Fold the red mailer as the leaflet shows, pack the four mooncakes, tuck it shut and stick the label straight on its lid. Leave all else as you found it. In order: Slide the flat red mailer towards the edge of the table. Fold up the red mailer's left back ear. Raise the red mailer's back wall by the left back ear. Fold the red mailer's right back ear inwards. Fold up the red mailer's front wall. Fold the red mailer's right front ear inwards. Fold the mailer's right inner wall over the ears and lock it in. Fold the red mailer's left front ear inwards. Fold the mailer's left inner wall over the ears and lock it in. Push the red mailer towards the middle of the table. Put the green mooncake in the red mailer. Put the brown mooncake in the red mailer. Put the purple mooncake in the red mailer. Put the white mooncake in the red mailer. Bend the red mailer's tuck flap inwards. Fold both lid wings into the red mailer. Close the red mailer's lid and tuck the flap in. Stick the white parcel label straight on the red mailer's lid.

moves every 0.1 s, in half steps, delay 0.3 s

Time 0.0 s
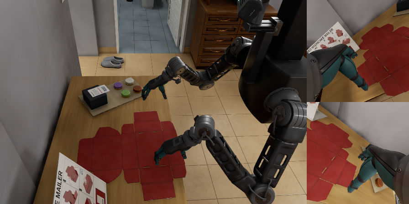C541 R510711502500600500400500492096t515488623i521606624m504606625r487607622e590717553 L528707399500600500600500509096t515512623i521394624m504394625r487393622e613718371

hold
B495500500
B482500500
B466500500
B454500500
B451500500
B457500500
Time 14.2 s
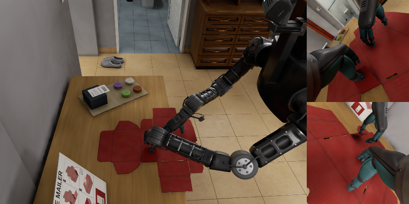C541 R538748467501600508411504455095t515491624i521602625m504601626r488603622e615721543 L507745443486599499508500400036t515481625i521431625m504431625r488431622e595694386

Rm501517498
hold
hold
hold
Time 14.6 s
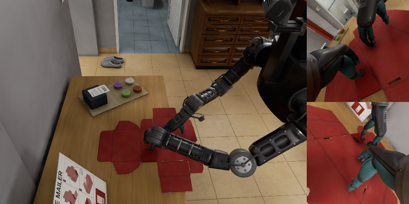C541 R538748467501600508411504455095t515491624i521602625m504601626r488603622e615721543 L507745443486599499508500400029t515474624i521431625m504431625r488431622e595695387

Rm500518498 L500500494t500499500
hold
Lt500501500
Rm500518497 Lt500502500
Lt500502501
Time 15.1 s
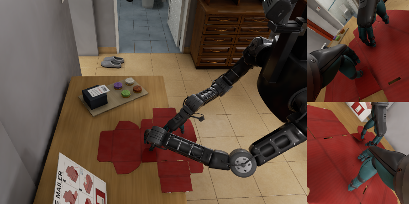C541 R538748467501600508411504455095t515491624i521602625m504602626r488603622e615721543 L507745443486599499508500400027t515473624i521431625m504431625r488431622e595695387

L500496487t500497500i500504500m500504500r500506500
L503486469t500497500
Rm500512499 L505480457t500496500i500504500m500504500r500506500
R503526503m500509500 L505478460t500497500i500504500m500504500r500506500
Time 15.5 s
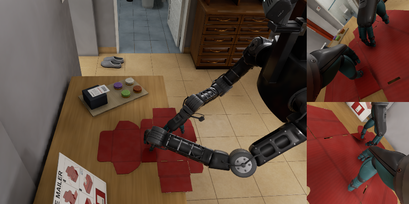C541 R538748467501600508411505455096t515491624i521603625m504607624r488603622e615721543 L507744442486599499508500400028t515474624i521431625m504431625r488432622e595695386

R503528503m501503501 L507482464t500497500i500504500m500504500r500506500
Rm501494502 L506488465t500497500i500504500m500504500r500506500
Ri501499501m500489502 L506494458t500497500i500504500m500504500r500506500
Rm500487502 L506496455t500497500i500504500m500504500r500506500
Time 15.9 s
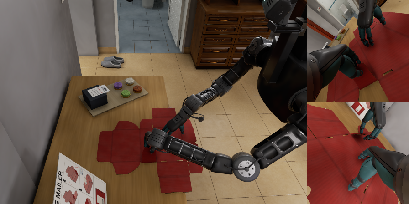C541 R538749466501600508411504454096t515491624i520603625m504618624r488603622e615721543 L508740434486599499508500400018t515469624i521437625m504437625r488440622e597694380

Rm500486502 L505500460t500496500i500504500m500505500r500505499
Rm500486502 L505504473t500496500i500504500m500505500
R508530506i502501500m501485502 L502506491500496497500t500496500i500504500m500505500
Rm501485502 L498508512501486493500t500496500i500504500m500505500r500501500e495496503
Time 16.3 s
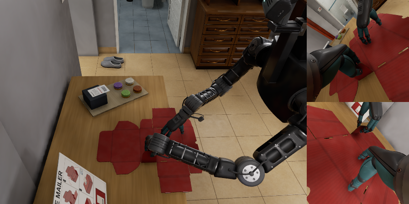C541 R538749466501600507411504454096t515491624i520601626m504613624r488603622e615721543 L509739426486599499508500400010t515466624i521441625m504441625r487447622e599694376

Ri502502499m501485502 L497508519501484493500t500501500i500505500m500504500r500500501
Ri502503499m500485502 Lt500498500i500501500m499500500
Rm500485502 Lt501484495i499506497m500502498r501503499
Ri502505499m500485503 L504504501t503471488i499512494m500506496r501506497
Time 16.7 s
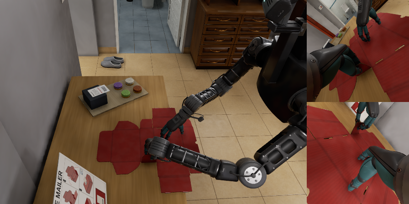C541 R537749466500600507411504454096t515491624i521600626m504607624r488603622e615721543 L508740425489599498514500401003t515464625i521446625m504447625r487448622e599693376

R512532508i502506498m500485503 Lt505464481i499516491m501509494r501507496
Ri502506498m500485503 Lt505466482m501509495r501508496
R512534508508502488500i501507498 Lt505466482i499516492m501510495
Rm500485503
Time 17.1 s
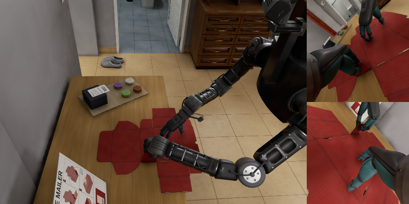C541 R537749466500600507411504454095t515491624i521599626m504604624r488603622e615721543 L508740426490599498516500401000t515462624i521450624m504448624r487447622e599693376

hold
Ri499498501 L506502502500498503500
Ri499496501 L510500501499500510500
L516498500499504517500
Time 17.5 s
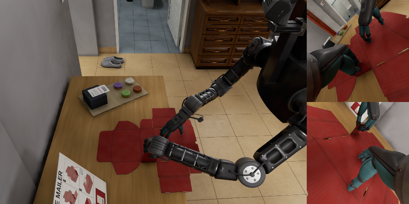C541 R537749466500600508411503455096t515491624i522606624m504603624r488603622e615721543 L508740426490599498516500401000t515461624i520450624m504448625r487447622e599693376

L523496501496508526500
L528494500497508531500
Rm500487504 L531496500497508534500
L530498502497506534500
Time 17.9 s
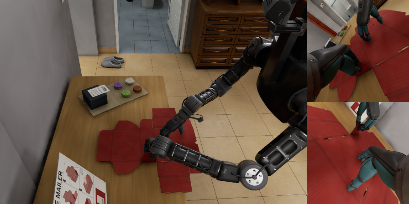C541 R537749466500600508411503455096t515491624i521603625m504602624r488603622e615721543 L509740425480598497513500401000t515461624i520450624m504448625r487447622e604696371

L530500505499502536500
L530502505499500536500
Rm500491503 L533506504499500536500
Rm500492502 L535510506497500537500
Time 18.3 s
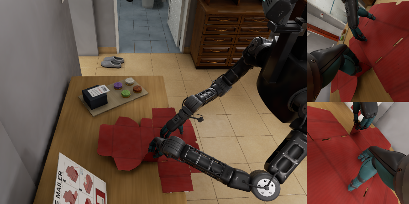C541 R537748466499600508411503455094t515491624i521602625m504599626r488603622e615721543 L513739425456590496508499400000t515461624i520449624m504449625r487449622e615701363

Rm500494502 L536516507496500536500
L540522505496500526500
Rm500496503 L546526505499500510500
L545530506502500491500r501505498
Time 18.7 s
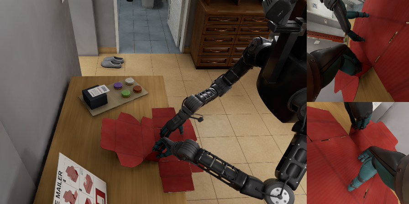C541 R536748466500600508411503455094t515491624i521602625m504598626r488603622e615721543 L518739425431572494508500400000t515461624i520449624m504449625r487449622e628704358

Rm500498503 L539532504504500474500
L531534503503500463500
Rm500499502 L529536503502498457500
Rm500500502 L526538506502492460500
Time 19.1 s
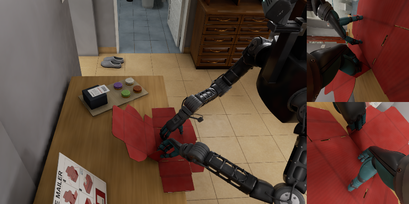C541 R536748466500600508411503455093t515491624i521602625m504598626r488603622e615721543 L523740426429570495508500400000t513461624i520449624m504449624r488449621e632705356

Rm500501502 L522538508504484464500t509467483i499518490r501504498
Rm500502502 L518536510503480471500
L514532509502480476500
Rm500502503 L512528505501486483500t510468483r500503499
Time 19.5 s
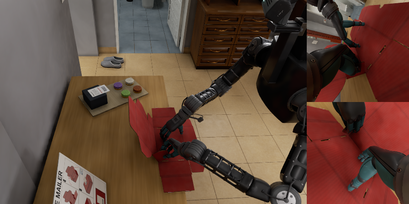C541 R537748466500600508411503455094t515491624i521602625m504599625r488603622e615721543 L527743427450586494514501401000t511460623i521448625m504449624r488449621e627704358

hold
Rm499503503
R514534509 L510522498
Rm499504502
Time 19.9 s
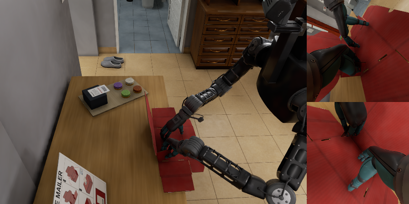C541 R537748466500600508411503455095t515491624i521602625m504600625r488603622e615721543 L528744429458590491523501403000t513460623i522448625m504449624r488449621e626705361

L508528499t510468484i497520490
R511532509m500504502 L510540498
L510550498
L508548496i498522488
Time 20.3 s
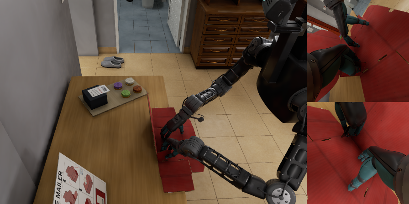C541 R537748466500600508411503455095t515491624i521602625m504601625r488603622e615721543 L528745429458590491523501403000t514460623i522447625m504449624r488449621e626705361

Rm500503502 L508552496t505468483i499519491r501504498
L510558495
L511556496
Rm500505501 L511550496
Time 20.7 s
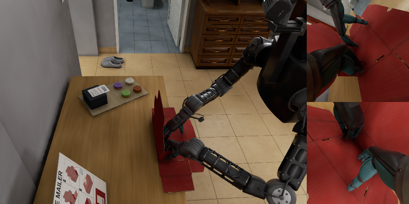C541 R537748466500600508411503455095t515491624i521602625m504601626r488603622e615721543 L528748429457590491523502403000t515460623i521448625m504449624r488450621e627706361

hold
Rm501506501 L511550496
hold
Rm501507501
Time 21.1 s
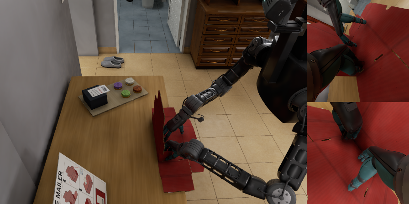C541 R537748466500600508411504455095t515491624i521602625m504601625r488603622e615721543 L528749429457590492523502403000t515459623i520447625m504449624r488451621e627707361

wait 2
R506492524503502487500t500513500i500487500m500490501r500488500
R502454538499504486500t500506501i500496501m500499500r500493500
R486426554488508490500t500516503i500493502m499493500
R477424562478512492500t501529499i499485501m500490499r500497500
R476434569472514492500t500499499i500498499m500496500r500495500
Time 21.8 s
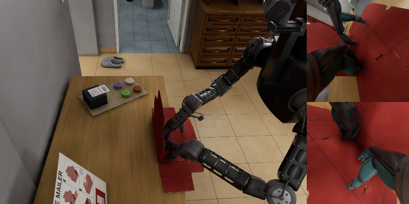C541 R537742471504600506410507456082t515499625i521596626m504597626r488595622e614720544 L528749429457590492523502403000t514459623i520447625m504449624r488450621e627707361

R476438569471514494500t500494497i500499498m500496500 L511552496
R470438569474514496500t499487498i500505498m500499500
R465438570477512496500t500505499i500499500m500497499
R456440568486508498500t500499500m500499500
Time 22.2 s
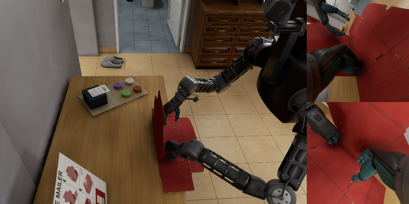C541 R531727484508599485407502465069t515506625i521589626m504591626r488590622e615719551 L528749429457590492523502403000t514459623i520447625m504449624r488450621e627707361

R450446562t500498500
R448466543
R452488522
R461502515
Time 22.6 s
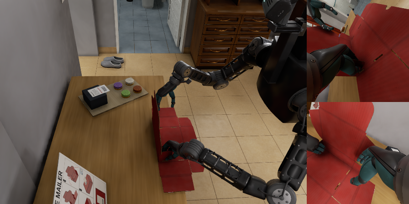C541 R523716495508597476405500469067t515506625i521589626m504589626r488590622e610715555 L528749429457590492523502403000t514459623i520447625m504449624r488450621e627707361

R473506519i500501499
R487508531
R499512538
R505526544
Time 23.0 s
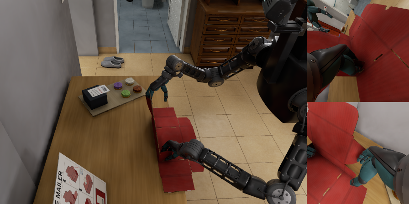C541 R514714500508597476405500469068t515505624i521588626m504588626r488590622e605712555 L528749429457590492523502403000t514459623i520447625m504449624r488450621e627707361

R509544539
R508564528
R507578514
R505584504
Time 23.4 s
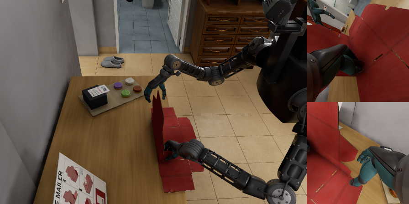C541 R513719508508597476405500469069t515505624i521589625m504589626r488590622e608712559 L528749429457590492523502403000t514459623i520447625m504449624r488451621e627707361

R504584498
R504566495
R505544494
R507522485
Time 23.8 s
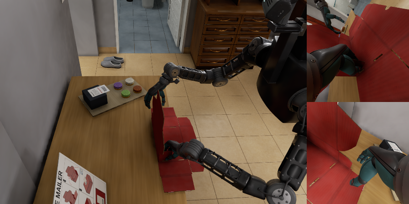C541 R513738509508597476405500469070t515505624i521589625m504589626r488590622e614716559 L528749429457590492523502403000t514459623i520447625m504449624r488450621e627707361

R512508476
R519500474500498500500
R529500478500496500500
R539500488504492501500
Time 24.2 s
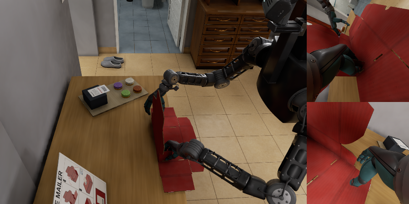C541 R514742504508597476405500469070t515505624i521589625m504589626r488590622e616717557 L528749429457590492523502403000t514459623i520447625m504449624r488450621e627707361

R548502496506488502500
R551502496506486502500
R550504487507486501500i501498501
R545502478507486501500
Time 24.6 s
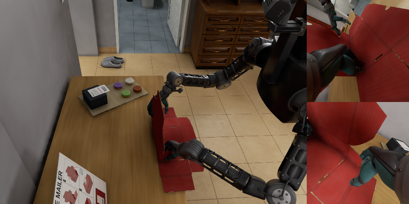C541 R522742502508598479407499463070t515505624i520591625m504589626r488590622e620718559 L528749429457590492523502403000t514459623i520447625m504449624r488451621e627707361

R539502473506486502500i501497501
R531502466506486502500
R524502463506488502500i501497500
R516502472i502497500
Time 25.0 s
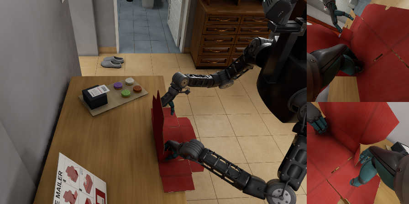C541 R530742497507599485411500454070t515505624i521591626m504589626r488590622e623719560 L528749429457590492523502403000t514459623i520447625m504449624r488451621e627707361

R513502482500494500500i503498500
Ri503500500
Ri505501500
R513500490i506502500
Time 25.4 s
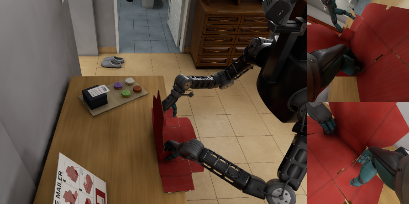C541 R531741494506599488413499451068t515505624i518587625m504589626r488590622e623719559 L528749429457590492523502403000t514460623i520448624m504449624r488451620e627707361

R531476500497498503500
R549454507497498510500i505502500
R562464489495500522500i505502500
R570486460491504529500i505502500e588520496
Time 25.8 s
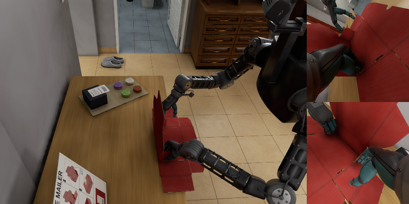C541 R534738494504599487413497451069t515504624i520588625m504589626r488590622e624719560 L528749429457590492523502403000t514460623i520448625m504449624r488451620e627707361

R577500437488504532500i505504500
R573504439490504533500i499501500 L512552492
R571504444490506533500i496500500
R572506443490506533500
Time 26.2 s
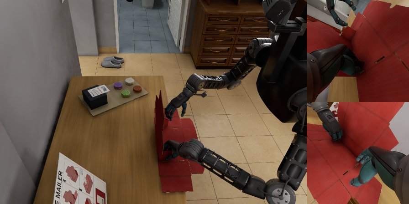C541 R545735487486597482414479454070t515504624i525589625m504589626r488590622e641723561 L528749429457590492523502403000t514460623i520447625m504449624r488451620e627707362

R572506440490506533500
R566512443490506531500
R554536449492506525500e595484447
R539562454494504519500e567484452
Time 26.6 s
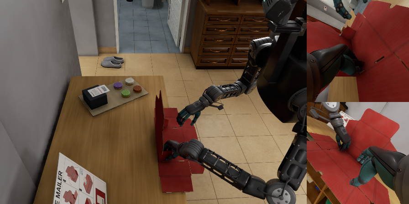C541 R558736474461589477420455460070t515504624i521590625m504589626r488590622e665724553 L528749429457590492523502403000t514460623i520448625m504449624r488451620e627707361

R523566467
R510556479500498503500
R486532491
R469512497500500500500
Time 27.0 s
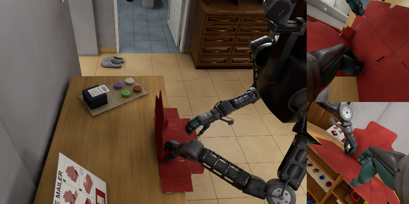C541 R566746464449582475426443465070t515504624i521589625m504589626r488590622e680720542 L528749429457590492523502403000t514460623i520447625m504449624r488451620e627706362

R467500498
R476490501
R483470501t499506501
R486448498t499508501e466510521
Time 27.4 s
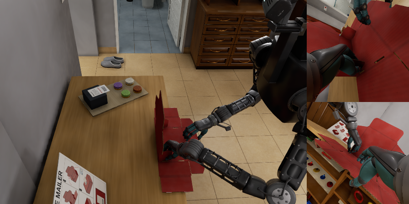C541 R561750462449582475426443464075t516499624i521589625m504589626r488590622e676723540 L528749429457590492523502403000t514460623i519447625m504449624r488451620e627706362

R483440496t499510501e445512534
R474442496t499512501e429512537
R464448496t500513501e428510523
R457456495t501513501e434510504
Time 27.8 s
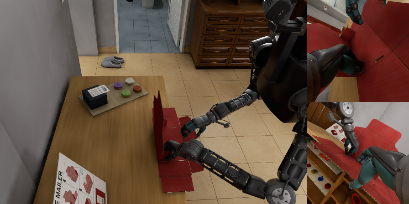C541 R558742462449582475426443464077t514497624i521589625m504589626r488590622e669724544 L528749429457590492523502403000t514460623i519447625m504449624r488451620e627707362

R451468493t501513501e437510494
R447476494
R443488493t502513501
R443498493
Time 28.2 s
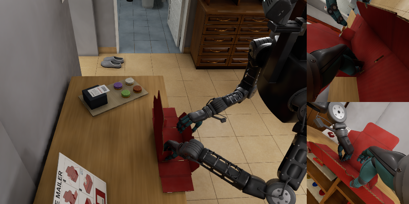C541 R549733461449582475426443464073t514501624i521589625m504589626r488590622e655727546 L528749429457590492523502403000t514460623i519447625m504449624r488451620e627707362

R444512495t502512500
R450520497
R470516498
R490508502t499505500
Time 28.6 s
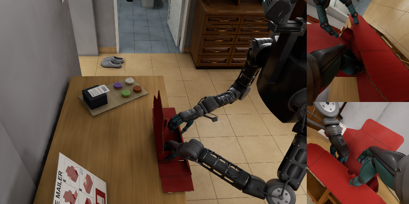C541 R537732460449582475426443464068t516506625i521589625m504589626r488590622e643727544 L528749429457590492523502403000t514460623i519447625m504449624r488451620e627707362

R499508502502500501500
Rt498506500
Rt497505500
hold
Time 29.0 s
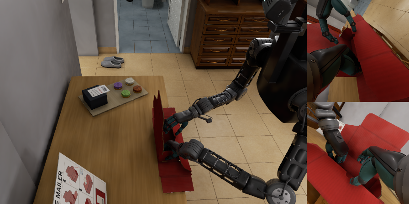C541 R533733459449582475426443464067t517507624i521589625m504589626r488590622e640727543 L528749429457590492523502403000t514460623i519447625m504449624r488451620e627707362

hold
R513500534500506503500t497504500
R527496564499514504500
R535498579498512506500t496501500
R536500581498508506500t497499500
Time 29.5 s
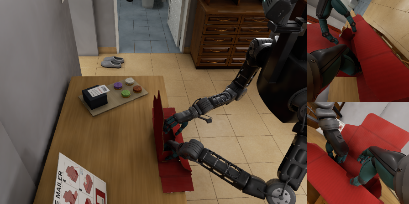C541 R534733461448582476425443465066t517509624i521589625m504589626r488590622e642727543 L528749429457590492523502403000t515459623i519447625m504449624r488451620e627707362

R532504582499504507500t498498500
R531508581499502507500t498498500
R525512582498500506500t499497500
R519514579498500506500t499497500e535468564
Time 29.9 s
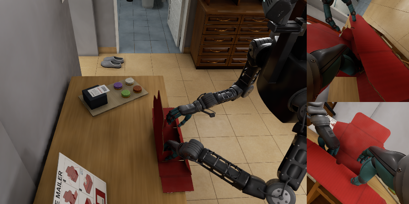C541 R540732478443579478426439471066t514508625i521589625m504589626r488590622e655725553 L528749429457590492523502403000t515459623i519447625m504449624r488451620e627707362

R507514572503500497500e506468568
R493510557505500488500t500499500
R470506529503496490500t500499500
R456504502501490496500
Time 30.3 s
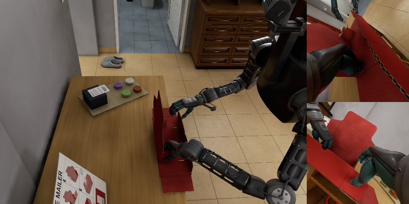C541 R543735495443579478426439471070t514504625i521589625m504589626r488590622e662719567 L528749429457590492523502403000t514459623i519447625m504449624r488451620e627706362

R457504479501480498500
R465504467500468500500t500502500
R474504460500464500500t501502500
R485504456500462500500
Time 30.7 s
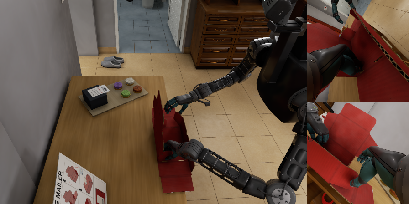C541 R533735494448581473428441463072t514503624i521589625m504589626r488590622e648715576 L528749429457590492523502403000t515459623i519447625m504449624r488451620e627707362

R499504449498462499500t501502500
R509504450500464497500
R520504449500464497500t502502500
R529504451500466500500
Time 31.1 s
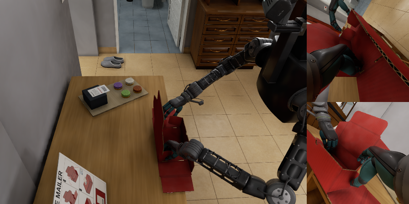C541 R530735483457581460441441445070t514504624i521589625m504589626r488590622e627705585 L528749429457590492523502403000t515459623i519447625m504449624r488451620e627706362

R536504457500476500500
R539504460498486499500t502500500
R530502473
hold
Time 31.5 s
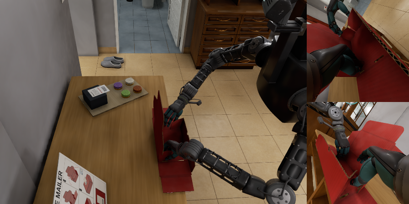C541 R534735474465581453453441434069t514505624i521589625m504589626r488590622e612694587 L528749429457590492523502403000t515460623i519447625m504449624r488451620e627706361

R507502501
Rt501500501
R502502507500502500500t501499501
R485502537500516500500
